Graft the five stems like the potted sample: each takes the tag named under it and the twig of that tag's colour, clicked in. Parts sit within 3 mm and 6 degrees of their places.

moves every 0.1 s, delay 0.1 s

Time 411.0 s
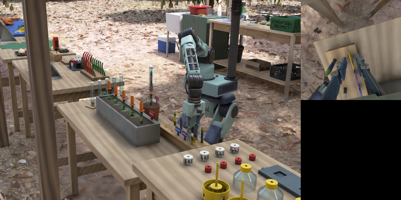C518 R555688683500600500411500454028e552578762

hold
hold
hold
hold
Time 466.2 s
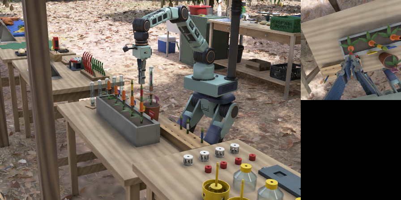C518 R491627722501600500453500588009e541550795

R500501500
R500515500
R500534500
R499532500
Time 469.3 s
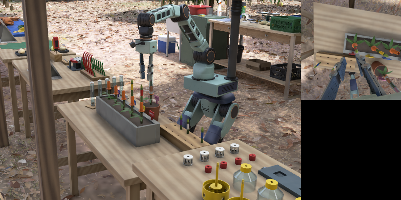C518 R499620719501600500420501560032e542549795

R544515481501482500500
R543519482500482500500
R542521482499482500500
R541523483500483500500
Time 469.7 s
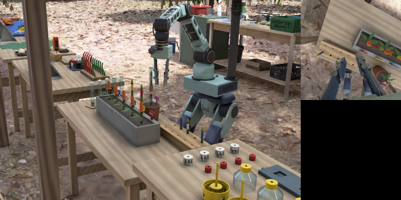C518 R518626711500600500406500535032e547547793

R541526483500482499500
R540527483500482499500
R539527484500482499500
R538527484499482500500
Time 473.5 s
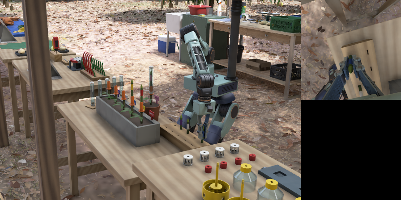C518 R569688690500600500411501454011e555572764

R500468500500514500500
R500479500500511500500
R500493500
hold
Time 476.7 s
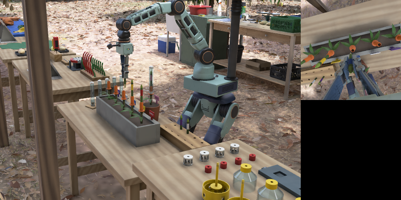C518 R466633772502600499451501587011e537542819

R497503502500501501500
hold
hold
hold
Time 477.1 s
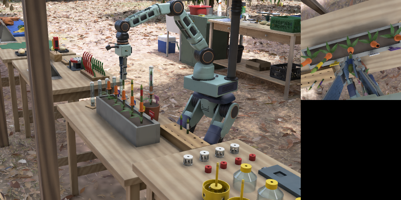C518 R464635773501600500453501588011e536543819

R500503500
R500506499
R500513499
R501519500
R500518500
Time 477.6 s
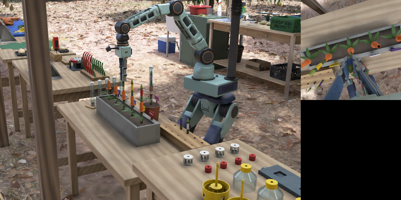C518 R464638773501600500453500588011e535544819

R500512500
R500506500
hold
hold
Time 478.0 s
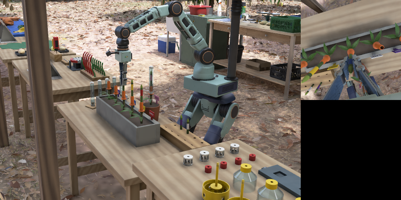C518 R464643773501600500453500588011e534545818

R500485500
R500472500
R500476499
R501492500
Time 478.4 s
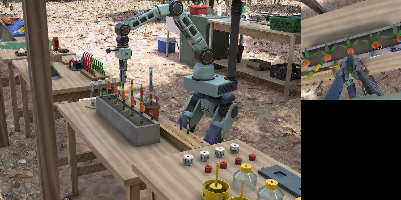C518 R464637773501600500453500588011e536544819

R500500500
hold
hold
hold
R500502500500500499500
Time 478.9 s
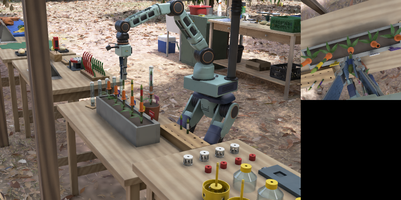C518 R464635773501600500453501588011e536543819

R500506500
R499514500
R500520500
R500517499
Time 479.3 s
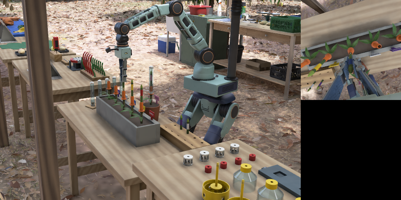C518 R464639773502600500453501588011e535544818

R500511499
R501506500
hold
R500502500
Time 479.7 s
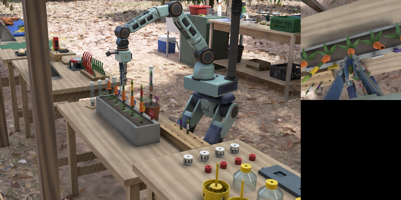C518 R464643773501600500453501588011e534545818

hold
R500499500
R500485500
R500472500
R500477500
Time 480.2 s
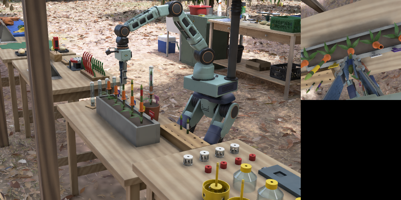C518 R464639773502600500453501588011e534545818

hold
hold
R500500500
hold
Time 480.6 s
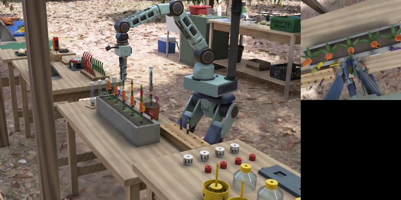C518 R464635773502600500453501588011e536544818

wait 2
R500502500501500499500
R500506500502500499500
R500514499
R500519500
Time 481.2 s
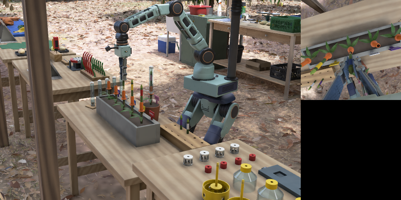C518 R464637773503600501453500588011e535545818

R500517501
R500512500
R500506500
hold
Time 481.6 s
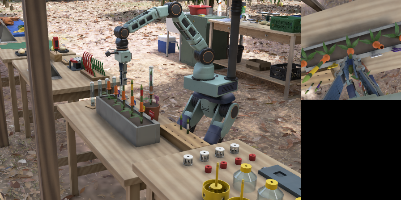C518 R464643773503600502453500588011e533546817

hold
hold
R500503500
R500505500
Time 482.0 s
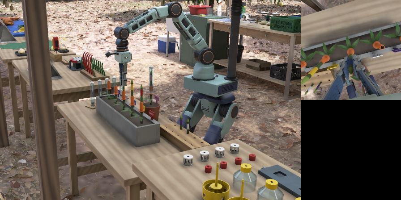C518 R464644773502600502453500588011e533546817

R500504500
hold
hold
R500500500500500500511
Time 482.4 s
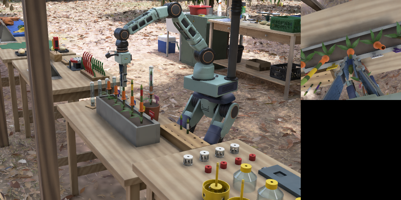C518 R464645773503600502453500588011e533546817

hold
hold
hold
R500497500
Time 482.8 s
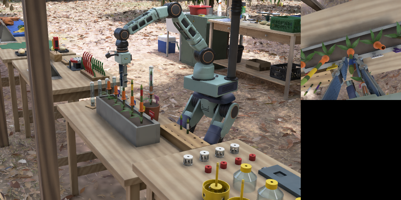C518 R464645773503600502453500588022e533546817

R500485500
R500471500
R500459500499500501500
R500455500499500502500
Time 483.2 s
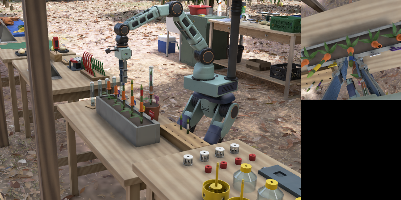C518 R464637773502600501453500588022e534545817

R500470501
R500491500
hold
hold
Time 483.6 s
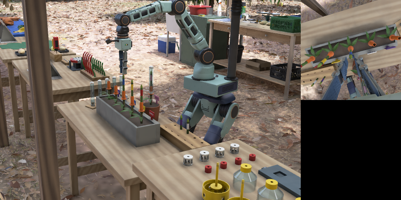C518 R464627773501600501453500588022e538542818

R501500500499500500478
hold
R500500500500500500500
hold
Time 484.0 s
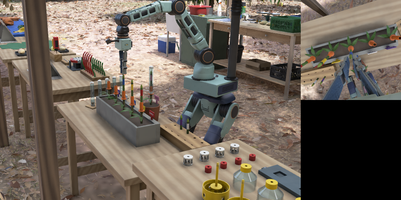C518 R464627773501600500453501588006e538542819

hold
hold
R500501501
R500505500
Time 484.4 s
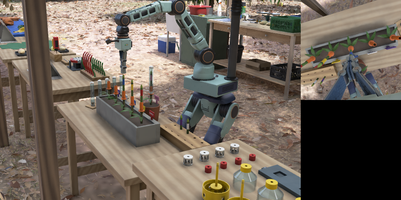C518 R464627773501600500453500588000e538542818

R500509500
R500512500
R500515500
R500516500
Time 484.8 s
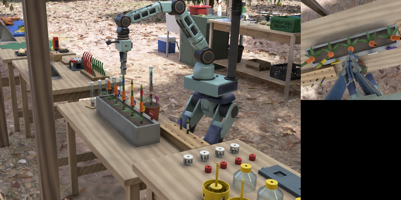C518 R464628773500600500453500588000e538542818

R500513500
R500506500
R500498500
R500497500
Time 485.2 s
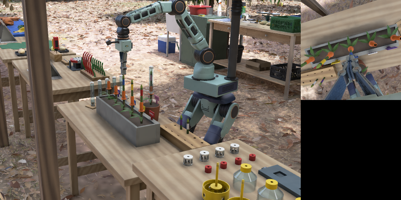C518 R464628773500600500453500588000e538542818

hold
hold
R499499500
hold
R500500500500500500522
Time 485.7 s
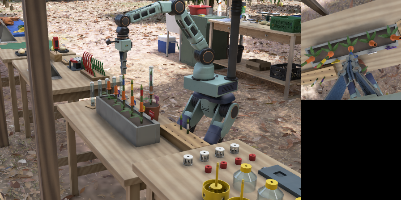C518 R464627773501600500453500588000e538542818

hold
hold
hold
hold
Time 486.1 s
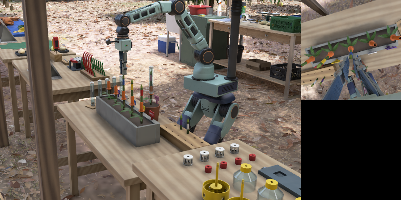C518 R464628773501600500453500588021e538542818

hold
R500503500
R500520500e495503502
R500536500e492506501
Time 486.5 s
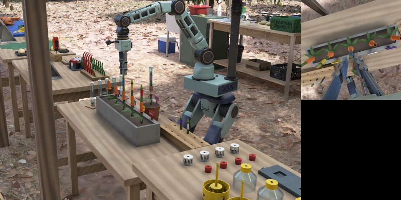C518 R464629773500600500453500588022e538542818

R500528500e494504500
R500509500
hold
hold
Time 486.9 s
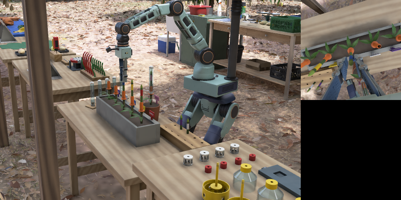C518 R464638773501600500453500588022e535544819

R500500500500500500487
hold
hold
hold
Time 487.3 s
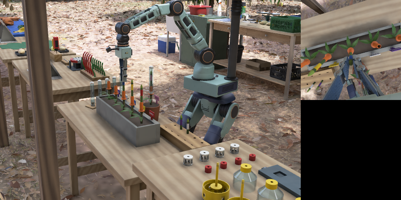C518 R464638773501600500453500588011e536544819

hold
R500499500
R500498500
hold
hold
R500498500500500500521
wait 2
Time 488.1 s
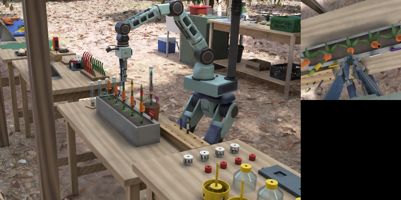C518 R464638773501600500453500588014e536544819

hold
hold
hold
R500495500500496500500
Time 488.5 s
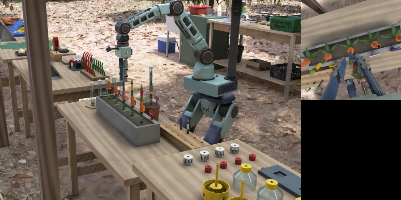C518 R464637773501600500453500588032e536544819

R500487500500488500500
R500479500500483500500
R500473500500481500500
R507470496500482500500
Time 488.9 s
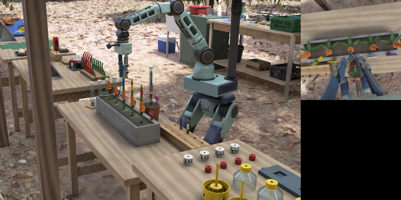C518 R464631773501600500438500578032e536543820

R519468489500483500500
R531477481500484500500
R540492475500484500500
R544506473500483500500
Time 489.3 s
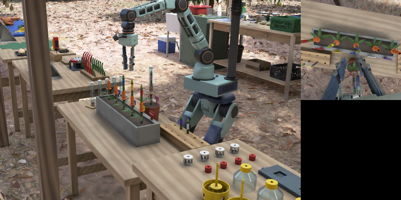C518 R474620767500600500420500559032e542539820

R544512473500483499500
R544516473500484499500
R542519474500485500500
R543520474500484500500
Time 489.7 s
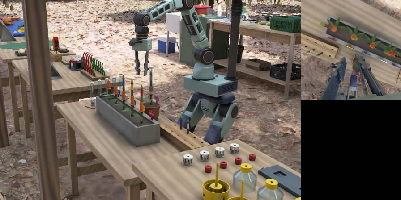C518 R493625756500600500407500538032e550535819

R542521475500483499500
R540522475500484499500
R540524475500484500500
R542525475499484500500
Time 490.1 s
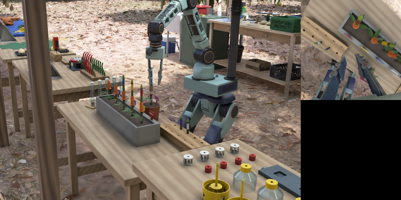C518 R511635745500600501401500514032e554534816

R540526476499484499500e496505489
R540526476500484499500
R539527476500484500500
R539528476499484500500
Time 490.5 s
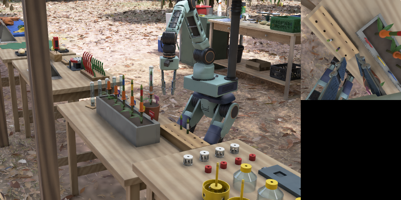C518 R529646734500600501401500490032e553537810

R538530477499484499500
R537531477500484499500
R535531479500484500500
R529529482499486500500
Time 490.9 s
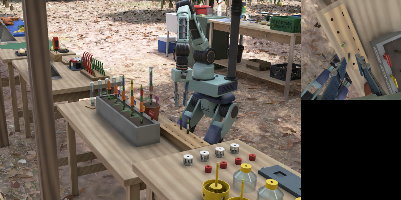C518 R545659724501600501406501466032e551542799

R521527487499490500500
R512519493499494500500
R505509497
hold
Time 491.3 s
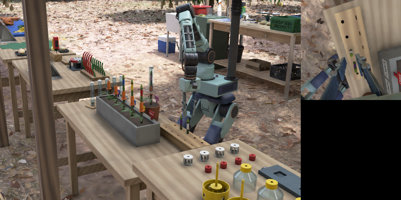C518 R553669719500600500411500454032e550547791

hold
hold
hold
R500516500
R500532500
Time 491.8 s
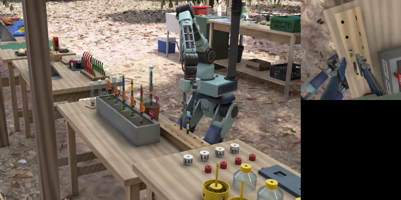C518 R553669719500600500411500454032e550547791

R500539500
R500536500
R500532501
R500525501
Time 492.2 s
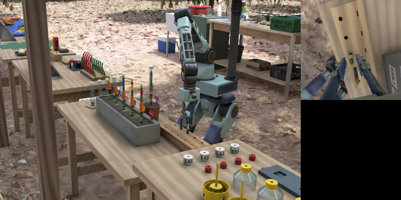C518 R553684719501600500411501454032e548554783

R500513501
R500504500500500500500
hold
hold
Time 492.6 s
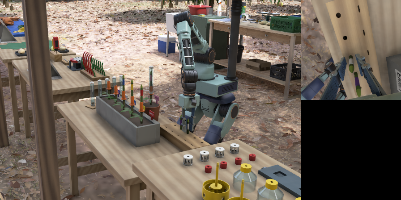C518 R553691720501600500411501454032e547557780

hold
R501499500500500500477
hold
R500500500
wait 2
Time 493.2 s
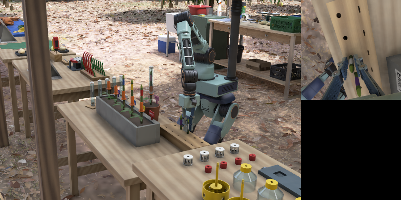C518 R553691720501600500411501454015e547557780

hold
R500494500
R500484500
R500474500500504500500e502488513
